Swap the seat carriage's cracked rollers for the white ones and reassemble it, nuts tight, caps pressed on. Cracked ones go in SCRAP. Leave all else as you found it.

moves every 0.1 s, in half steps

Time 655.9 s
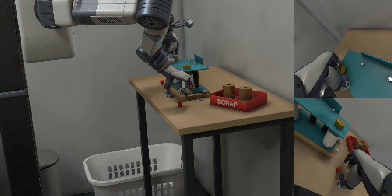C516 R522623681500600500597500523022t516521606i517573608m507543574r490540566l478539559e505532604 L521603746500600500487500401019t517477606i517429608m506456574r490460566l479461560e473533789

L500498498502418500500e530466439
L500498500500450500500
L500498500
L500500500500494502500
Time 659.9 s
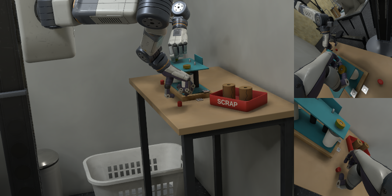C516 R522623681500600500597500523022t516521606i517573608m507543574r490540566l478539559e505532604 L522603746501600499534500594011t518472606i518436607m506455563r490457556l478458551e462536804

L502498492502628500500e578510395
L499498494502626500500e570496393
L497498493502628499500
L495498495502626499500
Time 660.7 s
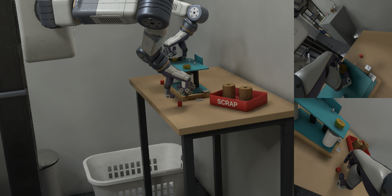C516 R522623681500600500597500523022t516521606i517573608m507543574r490540566l478539559e505532604 L521603744499600498599500487012t524472606i518436608m506455563r490457556l478458551e479535776

hold
hold
Lt492483492
R500500500t501503500i500497500 Lt494485494i503515493
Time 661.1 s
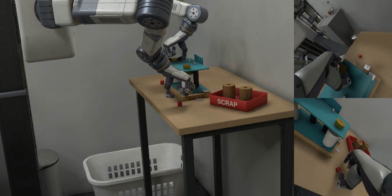C516 R522623681500600500597500523022t516521606i517573608m507543574r490540566l478539559e505532604 L521603745500600499598500481012t524472606i518436608m506455563r490457556l478458551e479534775

R500512500t501502500i500498500 L500500500500496498500t496494497i501507497
R500528500i500498500 L500500500500484500500t500501500i500499500
R498538500i500499500 L501500502500450500500t500503500i500498500
R500536500t500501500i500498500 L503500507500414500500t499505501i499496500e485512540
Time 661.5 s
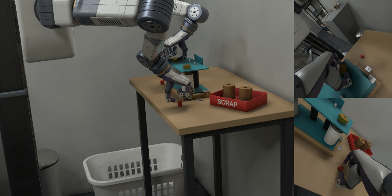C516 R522628681500600500597500523019t517523606i517570607m507543574r490540566l478539559e505535605 L521603744500600499600500502016t525475607i517434608m506455563r490457556l478458551e479535776

R500526500 L503500507500386498500t496505500i499495499m500501504r500501502l500501503
R500516502t500502500 L503500507500378500500t494502499m500502507r500502506e461502579
R500508502i500498500 L501498502500394500500m500502508r500501505l501502506
R500504500i500499500 L501498502500416500500t496499499m500500506
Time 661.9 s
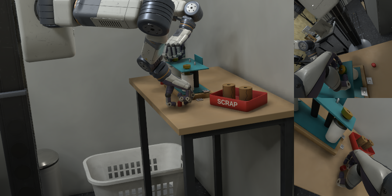C516 R522631681500600500597500523016t517525606i517568607m507543574r490540566l478539559e506537606 L522603746500600500574500568020t519478606i517429607m506457571r490459561l479460556e472536789

L500500498498450500500t498499500m500499504r500500502l500500503
Ri500501500 Lr500500502l500500502
Lm500500502r500500502l500500502
Lr500500502
hold
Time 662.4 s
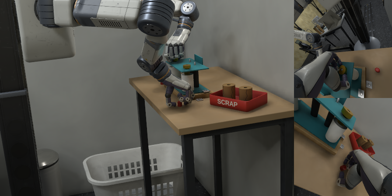C516 R522631681500600500597500523016t517525606i517569608m507543574r490540566l478539559e506537606 L522603745500600500562500578019t517477606i517429607m506456574r490459565l478461559e469537794

Lr500501501
Lr500501501
Lt500495500i501505500r500501501
L500500500500504500500
L500500500500506500500i500505500
L500500500500508500500t499502500i500505500
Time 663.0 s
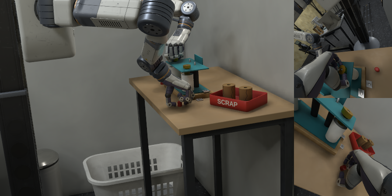C516 R522631681500600500597500523016t517525606i517569608m507543574r490540566l478539559e506537606 L522603745500600499564500577014t517474607i517433608m506456574r490460566l478461559e469537794

L498500500502508500500t500497498i501504498m500500499
L500500500502512500500t501490496i502510495m500500497r500500497l501500498
L500500500500524500500t501486495i502512494
L500500498500546500500m500500497r500500497l501500497
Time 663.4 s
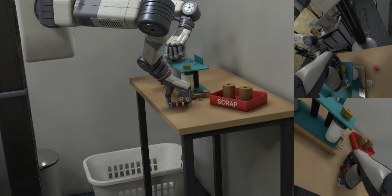C516 R522631681500600500597500523016t517525606i517569608m507543574r490540566l478539559e506537606 L522603745500600500570500571012t518473606i518435607m506456572r490460564l479460558e471537792

L499500496500564500500t500486495i503513494m500500497r500500497e531494448
L499500496500578500500t499485494i503515493m500500497r500500497l500500498
L497500495500584500500i503515492m500500497r500500497l500500498
L498500491500586500500m500500497r500500497l500500498e525488444
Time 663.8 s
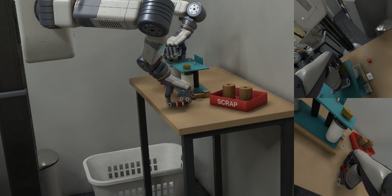C516 R522631681500600500597500523016t517525606i517569608m507543574r490540566l478539559e506538606 L522603745501600499595500533011t520472606i518436607m507456568r491460560l479460555e476537782

R500500498 L497500493502582500500t498482493i503517492m500500497l500499498
L497498497502574500500
L496500499500558500500t497482492m500500497r499499498l500499498
L498500501500534500500
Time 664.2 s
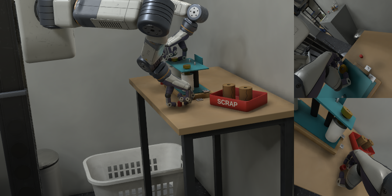C516 R522631681500600500597500523016t517525606i517569608m507543574r490540566l478539559e506538606 L521602744500600499599500486012t523473607i520435608m507456565r490460558l479459553e479534776

hold
Li501518490m500499499r500498499l500499499
hold
hold
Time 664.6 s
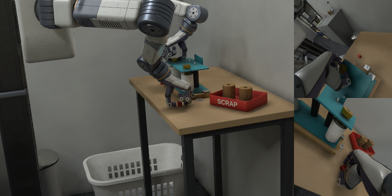C516 R522631681500600500597500523016t517525606i517569608m507543574r490540566l478539559e506538606 L521603745500600500598500481012t523472607i518435608m507455563r490458556l478458551e479534775

hold
hold
L499500498
Lt494482491r500499500
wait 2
R500500498500496500500t500505500i500495500 L499500498500494500500t496489495i502512495
R500500498500494500500 L499500498500480500500t499498499i500502499
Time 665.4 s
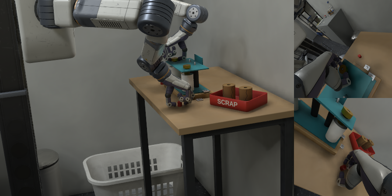C516 R522631681500600500597500523014t517526606i517568608m507543574r490540566l478539559e506537605 L521602745500600500598500482012t523473607i518435608m507455563r490457556l478458551e479534775

Ri501495500 L500502500500448500500t500502500i500499500e494506517
Ri501495500 L501502504500418500500t500504500i500496500
Ri501495500 L501502506500398500500t499505500i499495500
Rt500502500i500495500 L501500506500390500500e464510574
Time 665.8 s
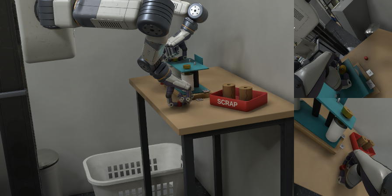C516 R522631680500600500597500525007t517530606i518561608m507543574r490540566l478539559e505537605 L522603745500600500596500527018t523477607i517432608m507455563r490457556l478458551e477536781

Rt500503500i500495500 L501498502500390500500t499501500m500501502r500501502l500501501
Rt501502499i500498499 L503498503500392500500t497499500m500501506r500502503l500502504e450496583
Rt501507497i501494496m500500498r500500497l501500498 L502498500498406500500t496499500m500501507r500501503l500501503
Rt502512494i503489493m500500497 L502498500498426500500m500500506r500501506l501501505
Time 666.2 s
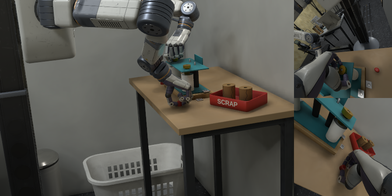C516 R522631681500600500597500525004t517532606i518559608m507543573r490540565l478539559e505537605 L522602745500600501557500582019t520478607i517430608m507457568r490459559l478460554e468536796

Rt501512494i502488493m500500497r500500497l501500497 L500500500498458500500t498499500m500500505l501501504
Rt501513494i502486492m500500497r500500497 Lm500500504r500501505l501501504
Rm500500497r500500497l501500498 Lr500500502
Rm500500497r500500497l501501498 Lt499500499r500500502
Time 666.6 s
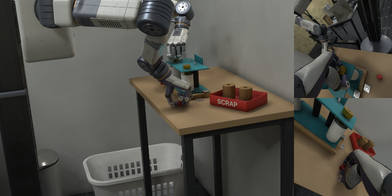C516 R522631681500600500597500525003t517533606i519559608m507544569r490540562l479539556e505537605 L522602745500600500541500591019t518477607i517430608m507457574r490460565l479461559e465537800

Rm500500497r500500497l500500498 Ll500500501
Rm500500497l500500498
Rm500500497r500501497l500500498
hold
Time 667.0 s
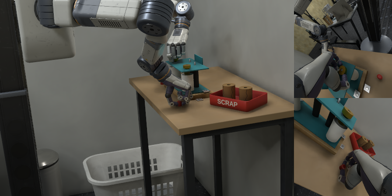C516 R522631681500600500597500525003t517533606i519559608m507544565r490540558l479540553e505537605 L522602745500600500541500591019t517477606i517430608m506457574r490460566l479461560e465537800

Rm500501498l500501498
L501502502
Ri502485491r500501499l500501499
hold
hold
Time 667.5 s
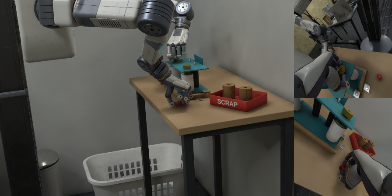C516 R522631681500600500597500525004t517533606i520559608m507545563r490542556l478541551e505537605 L522603746500600500541500591019t517477606i517430608m506457574r490460566l479461560e465537800

Rr499502499l500501500 L500500500500502500500t501495500i501505500
L500500500500504500500
L500500500500506500500t500496500i501505500
L500500498500508500500t499502500i500501500
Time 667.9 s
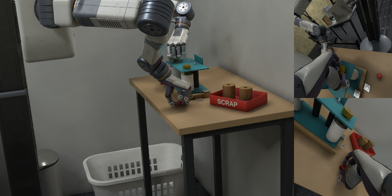C516 R522631681500600500597500525004t517533606i520559608m507545563r490543556l478542551e505537605 L522603746500600500543500590013t517474607i518434608m506457574r490460566l479461560e465537799

L500500498500510500500t500496498i501507497m500500499r500500499l500500499
L500500498500518500500t501488495i502513493m500500497r500500497l501500497
L500500498500538500500t502483493i503516491e524498469
L501498496500562500500m500500497r500500497l501499497
